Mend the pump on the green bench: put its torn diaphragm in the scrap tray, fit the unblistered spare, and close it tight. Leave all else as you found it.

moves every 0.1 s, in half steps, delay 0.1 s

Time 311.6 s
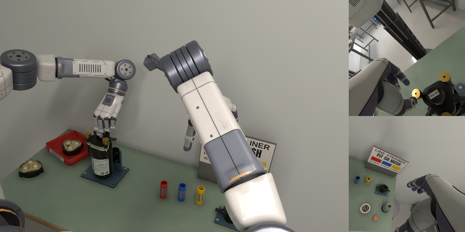C531 R523597397500600500567500574096t515488623i521606624m504606625r487607622l472604602e534585309 L450655482500600500537500593015t516475624i515432626m506456574r490460566l479461559e391597471

L486502508502394499500e392498518
L485502506499392498500e383502512
L485500506499390498500e377494504
L485504506499390498500e379490496
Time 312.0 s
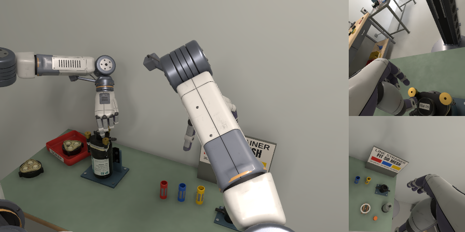C531 R523596397500600500567500574096t515488623i521606624m504606625r487607622l472604602e534585309 L447656483500600501472499596015t516475624i515432626m506457574r490460566l479461560e372596475

L486502505500390500500e386484489
L487502507502390499500e397480483
L486500505502396499500e416478482
L488500504500406497500e432470480
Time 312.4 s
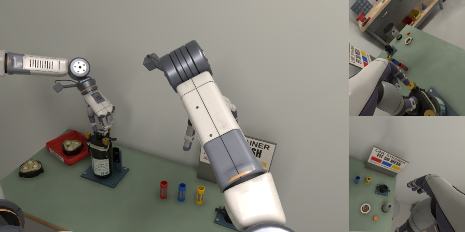C531 R523597397500600500567500574096t515488623i521606624m504606625r487607622l472604602e534585309 L445657485499600501414499552015t516475624i515432626m506457574r490460566l479461560e351594473

L491500504500414497500e456462483
L491502504499420498500
L492500503499426498500e481482491
L492502503498426501500e485504496
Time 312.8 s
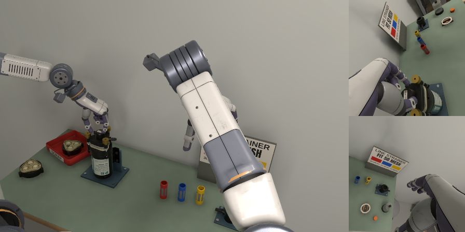C531 R523597397500600500567500574096t515488623i521606624m504606625r487607622l472604602e534585309 L442657486500600501400500494015t516475624i515432626m506457574r490460566l479461560e341587470

L491500504500422500500e490528500
L490500507500416500500e504538505
L489500508502406499500
L490500510502398499500
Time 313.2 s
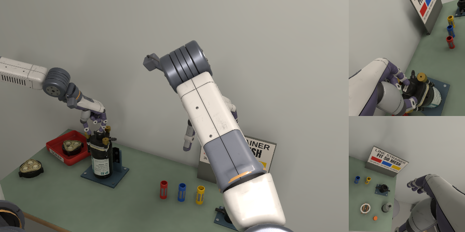C531 R523597397500600500567500574096t515488623i521606624m504606625r487607622l472604602e534585309 L440657486499600499417499445015t516475624i515432626m506457574r490460566l479461560e339591469

L489500508501394502500
L489500508501392502500e580490519
L489498508501390502500e586488517
L487500507501390502500e593482512
